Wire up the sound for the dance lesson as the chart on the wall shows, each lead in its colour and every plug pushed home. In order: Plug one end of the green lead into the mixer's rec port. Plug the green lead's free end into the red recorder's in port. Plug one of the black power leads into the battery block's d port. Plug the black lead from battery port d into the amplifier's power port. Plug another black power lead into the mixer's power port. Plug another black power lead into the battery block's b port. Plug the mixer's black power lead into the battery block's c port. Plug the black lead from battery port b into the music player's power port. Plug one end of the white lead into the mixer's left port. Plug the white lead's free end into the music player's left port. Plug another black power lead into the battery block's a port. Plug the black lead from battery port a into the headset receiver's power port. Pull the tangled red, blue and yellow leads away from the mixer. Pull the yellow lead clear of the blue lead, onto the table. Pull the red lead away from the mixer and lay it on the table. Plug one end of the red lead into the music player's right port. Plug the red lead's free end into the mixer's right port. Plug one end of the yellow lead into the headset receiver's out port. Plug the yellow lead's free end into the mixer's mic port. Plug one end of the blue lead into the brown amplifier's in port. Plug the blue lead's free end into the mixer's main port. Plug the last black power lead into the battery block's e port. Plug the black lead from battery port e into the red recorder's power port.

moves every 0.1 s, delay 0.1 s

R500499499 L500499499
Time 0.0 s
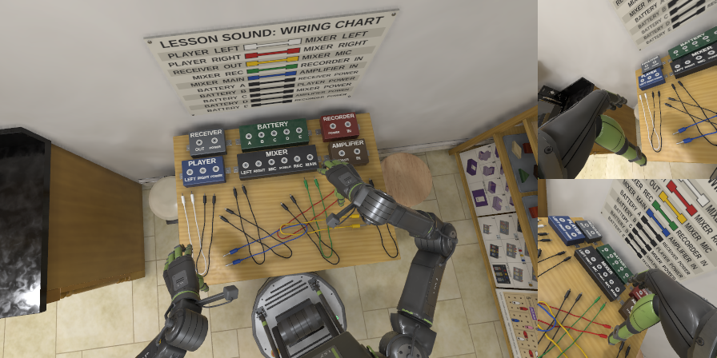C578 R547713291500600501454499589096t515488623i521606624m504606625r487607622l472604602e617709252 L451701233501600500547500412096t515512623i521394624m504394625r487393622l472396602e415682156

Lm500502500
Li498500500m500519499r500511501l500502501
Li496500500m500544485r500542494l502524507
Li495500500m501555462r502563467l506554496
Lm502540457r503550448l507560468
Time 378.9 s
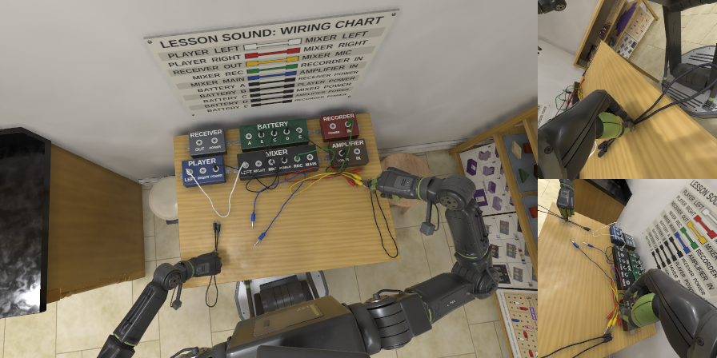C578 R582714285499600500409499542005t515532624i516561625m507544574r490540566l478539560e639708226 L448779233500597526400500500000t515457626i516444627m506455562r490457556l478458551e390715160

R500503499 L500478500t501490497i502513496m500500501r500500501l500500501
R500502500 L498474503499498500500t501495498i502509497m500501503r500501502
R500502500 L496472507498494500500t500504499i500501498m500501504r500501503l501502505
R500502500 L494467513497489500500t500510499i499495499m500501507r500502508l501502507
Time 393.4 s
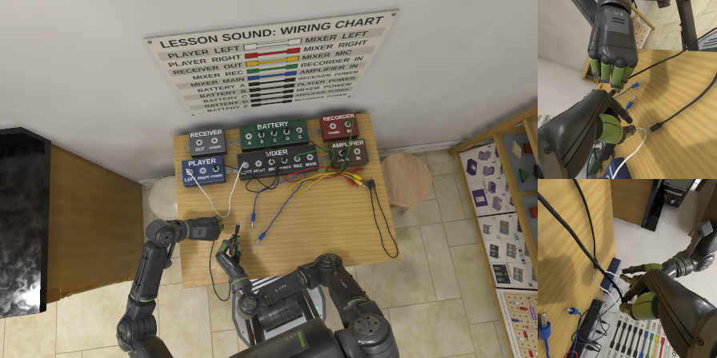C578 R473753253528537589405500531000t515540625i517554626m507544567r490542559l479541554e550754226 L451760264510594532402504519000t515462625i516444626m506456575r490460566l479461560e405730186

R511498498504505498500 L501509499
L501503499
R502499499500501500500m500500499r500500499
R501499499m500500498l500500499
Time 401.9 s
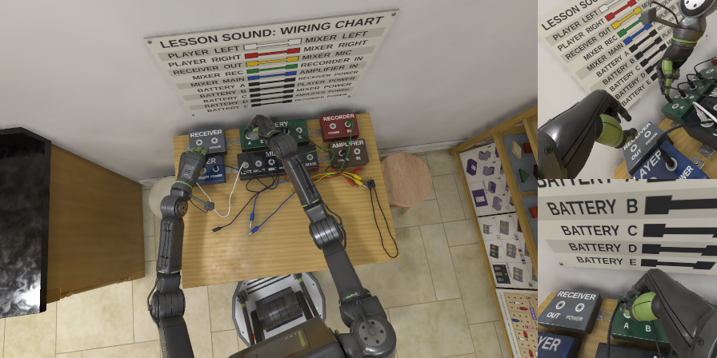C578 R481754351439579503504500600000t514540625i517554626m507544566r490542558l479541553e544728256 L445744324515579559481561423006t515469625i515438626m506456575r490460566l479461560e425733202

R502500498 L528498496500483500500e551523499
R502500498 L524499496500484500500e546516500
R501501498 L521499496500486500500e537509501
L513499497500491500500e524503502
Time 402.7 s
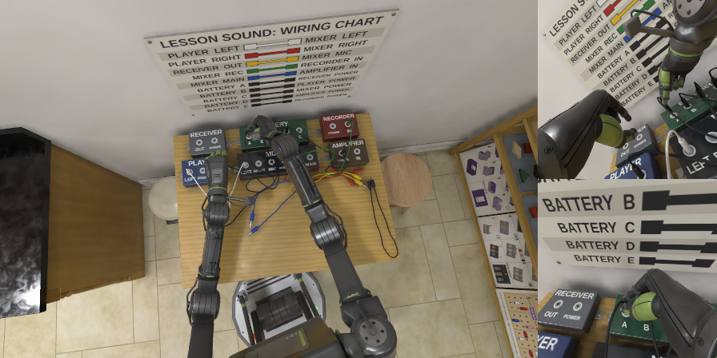C578 R482756351438579503504500600000t514540625i517554626m507544566r490542558l479541553e544728256 L460744322496579561505561421006t515469625i515438626m506456575r490460566l479461560e449743201

hold
hold
R500500499
R500502500
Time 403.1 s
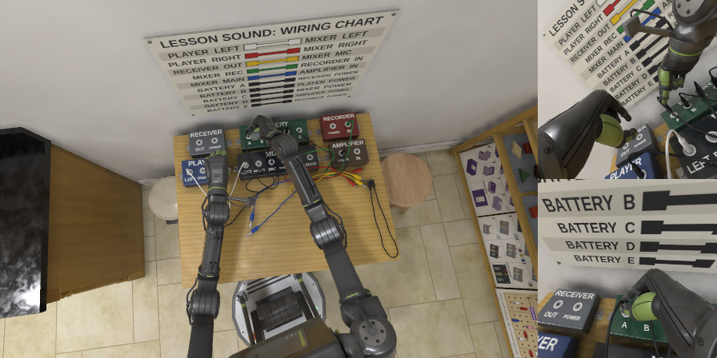C578 R482756351438579503504500600000t514540625i517554626m507544566r490542558l479541553e544728256 L460744322496579561505561421006t515469625i515438626m506456575r490460566l479461560e449743201

R500502500
R500501499
R500501498
R500503498
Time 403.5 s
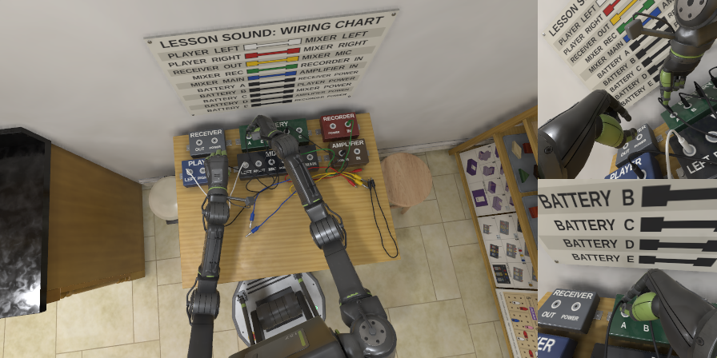C578 R482757352438579503504500600000t514540625i517554626m507544566r490542558l479541553e544728256 L460744322496579561505561421006t515469625i515438626m506456575r490460566l479461560e449743201

R500503499
R500503499
Rt501511497i501489497
L500499499
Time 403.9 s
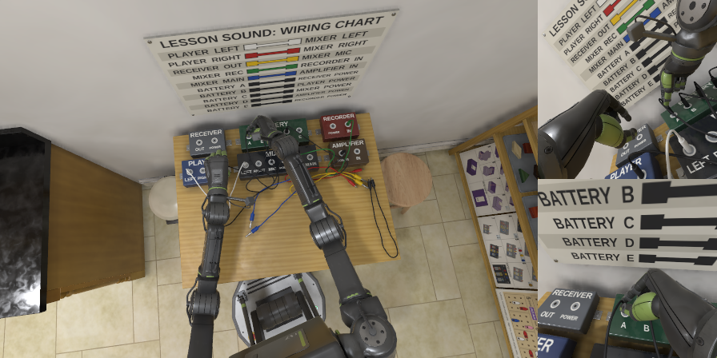C578 R482758352438579503504500600000t514540625i517553626m507544566r490542558l479541553e544728256 L460744322496579561505561421006t515469625i515438626m506456575r490460566l479461560e449743201

Rr500500501
Rm500500501r500499501l500500501
R500503498
R501504498m500500502r500499501l500500501
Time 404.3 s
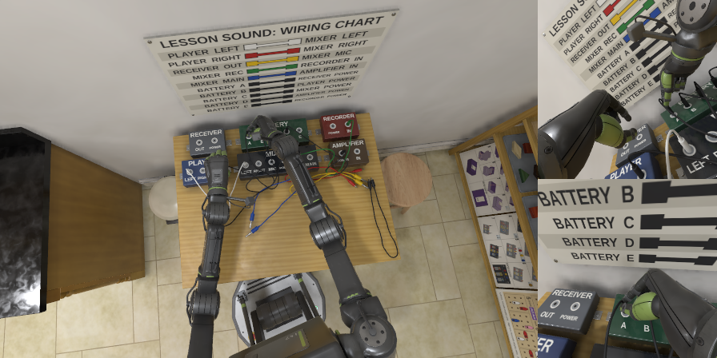C578 R482758352438579503504500600000t514540625i516553626m507544566r490542559l478541553e544728256 L460744322496579561505561421006t515469625i515438626m506456575r490460566l479461560e450743201

R501506498l501500501
R501507498
R501508498
Rr500500501
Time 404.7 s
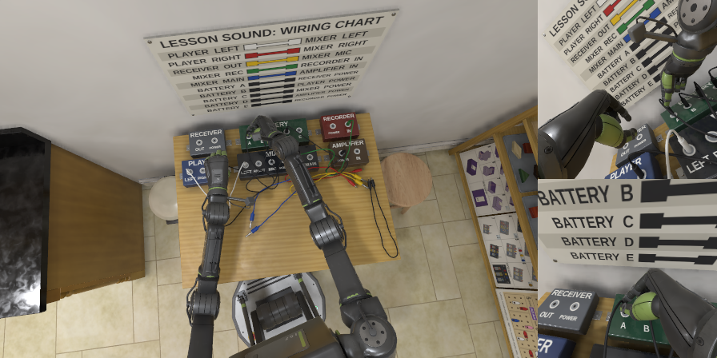C578 R483758352438578503504499600000t514540625i516553626m507544568r490541560l479540554e544728256 L461744322496579561505561421006t515469625i515438626m506456575r490460566l479461560e450743201

hold
hold
R500508497
R501510497
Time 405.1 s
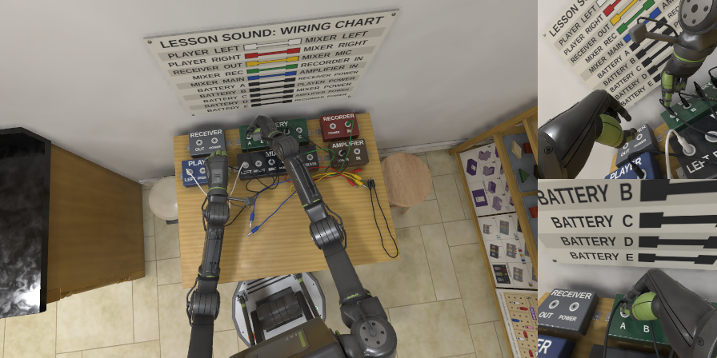C578 R483759352438578503504499600000t514540625i516553626m507544568r490541561l479540554e544728256 L460744322496579561505561421006t515469625i515438626m506456575r490460566l479461560e450743201

R501511497
R501513497
R501514496
R501516496
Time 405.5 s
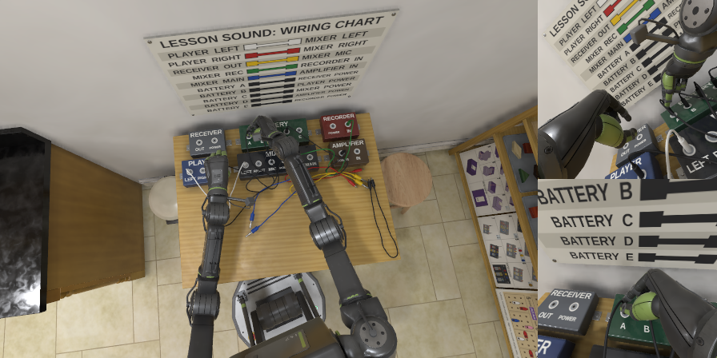C578 R482759352437578504504498600000t514540625i516553626m507544568r490541561l479540554e543728256 L460744322496579561505561421006t515469625i515438626m506456575r490460566l479461560e450743201

R502517496
R502518496
hold
hold
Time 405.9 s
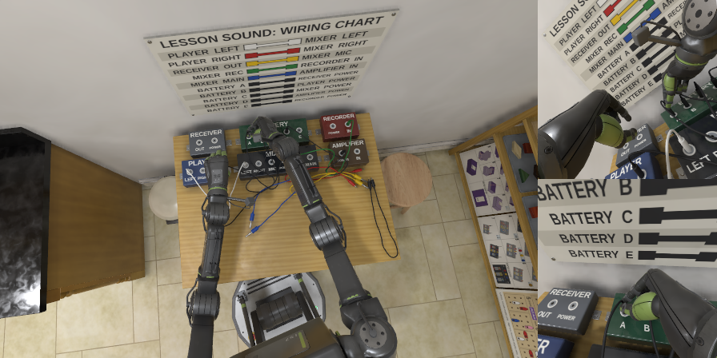C578 R483760352437578504504498600000t514540625i516553626m507544568r491541560l479540554e543728256 L460744322496579561505561421006t515469625i515438626m506456575r490460566l479461560e450743201

hold
R501510496 L499495499e494498501
R501506496 L498490497499501500500e487496502
R500504497t502505498i501495498m500500502r499500502l500500502 L497488494498502499500e480495502
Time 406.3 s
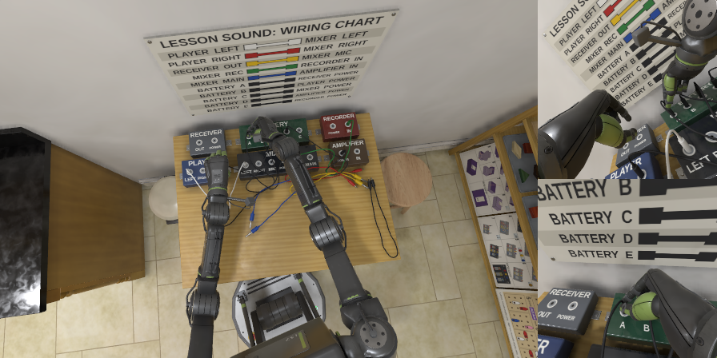C578 R483760352438578504504498600000t514540625i516553626m507544568r491541560l479540554e543728256 L461743322496579561505561421006t515469625i515438626m506456575r490460566l479461560e449743201

R500502497t501496499i499505500m500500504r499500503l500499504 L496488491497503498500e474493501
R501501496t501490499i498514501m500500506r500500504l500499504 L494488488496504497500e469491500
R501500496t501489499i498514499l500499503 L493487486496505496500e467488499
R504497497i499514498r500500503 L492488483495506496500e464486498
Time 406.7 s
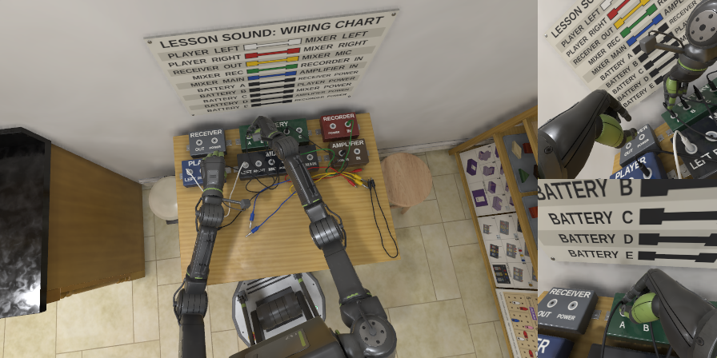C578 R483760352438579503504500600000t515536624i516555626m507544572r490541562l479540558e544728256 L459739319501581558503558419006t515469625i515438626m506456575r490460566l479461560e438740202

R507491498t500497500i500505497r500500503 L491488481494507496500e463483497
R510487498i500502499r500500504 L490489480492507496500e467484496
R512482498t500504500i500498500r500500502 L490488479492508496500
R515480495500498499500i500498501 L490489478492508496500
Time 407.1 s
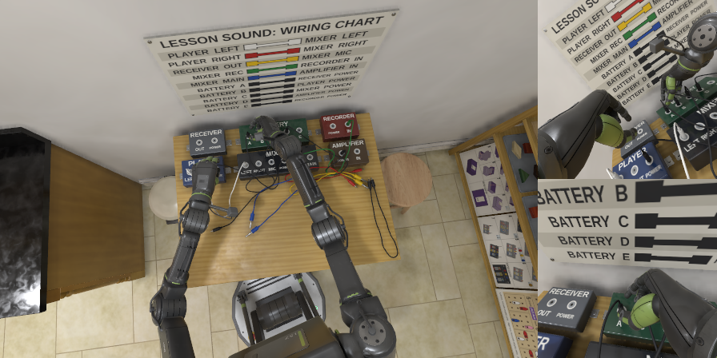C578 R485757352439579503504500600012t515528624i515567625m507544574r490540566l479539559e546729256 L455734311511586550499550414006t515469625i515438626m506456575r490460566l479461560e423734200

R517478492500496497500t500503500i500497501r500500499 L489488478492508496500
R525478488500493495500i500496500 L489489478492508496500
R534478484500491493500t500504499i500496499r500500499 L489490479492508496500
R544477480500489492500t500499500i500499500 L490491478491508496500
